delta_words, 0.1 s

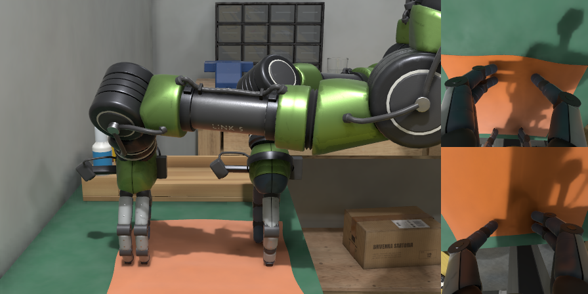R 70 334 729, 0 100 0, 2 0 100, 56, tips 0 -37 146, 12 36 147, -12 37 147. L -119 334 733, 0 100 0, 1 0 100, 56, tips 0 37 146, 12 -36 146, -12 -36 147. Base. Camera 352, 0 25 97, 100 0 0

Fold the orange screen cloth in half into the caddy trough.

R down 3 tipaway 0 close 5t500504500i500496500m500496500 L down 2 tipaway 0 close 5t500496500i500504500m500504500 B500500500
